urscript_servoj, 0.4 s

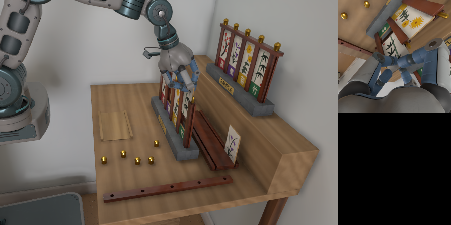R joints 79 -76 19 90 1 46 1, 605 -195 243, 44 -4 -90, 90 -8 44, 0, tips 0 1 152, 21 0 125, 0 18 161, -21 0 125. Torso joints 587. Base. Camera 250 -878 595, 35 79 -50, 93 -36 9
servoj([1.3840, -1.3340, 0.3286, 1.5644, 0.0231, 0.7965, 0.0151])
rq_move(255)
set_thumb([0.000, 0.001, 0.152])
set_index([0.021, 0.000, 0.125])
set_middle([0.000, 0.018, 0.161])
set_ring([-0.021, 0.000, 0.125])
set_torso([0.587])
set_base([0.000, 0.000, 0.0000])

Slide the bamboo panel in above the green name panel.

servoj([1.4039, -1.3529, 0.3864, 1.6537, 0.0188, 0.6477, 0.0199])
set_thumb([0.000, 0.004, 0.150])
set_middle([0.000, 0.011, 0.158])
set_base([0.000, 0.000, -0.0003])
